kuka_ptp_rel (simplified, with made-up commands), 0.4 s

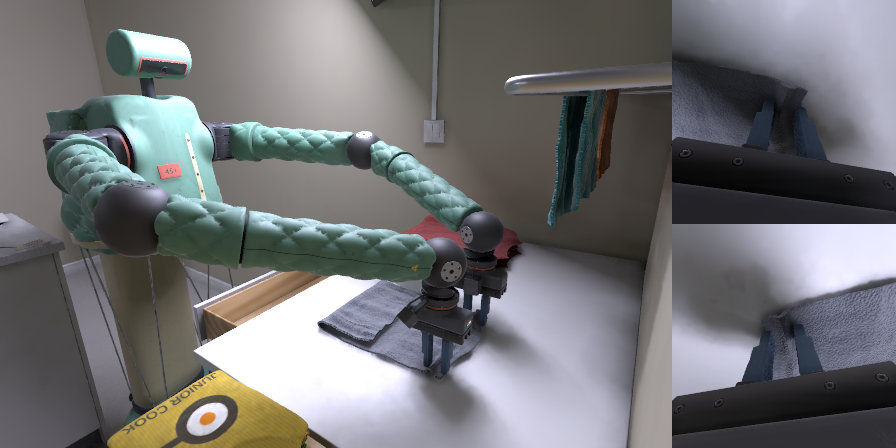R joints 85 24 -100 64 91 -76 -40, 981 -140 815, 0 1 -100, -99 17 0, 24. L joints 88 13 -109 52 100 -73 -62, 1017 60 815, 0 0 -100, 98 -17 0, 24. Torso joints 653. Base. Camera 1134 -758 1285, -48 83 -29, 87 49 -4

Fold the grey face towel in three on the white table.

R: PTP_REL {A1 0.05, A2 0.36, A3 -0.05, A4 1.09, A5 -0.35, A6 0.00, A7 0.79}
R: GRIP(14.0)
L: PTP_REL {A1 0.16, A2 0.65, A3 -0.01, A4 1.42, A5 -0.31, A6 0.21, A7 0.81}
L: GRIP(14.2)
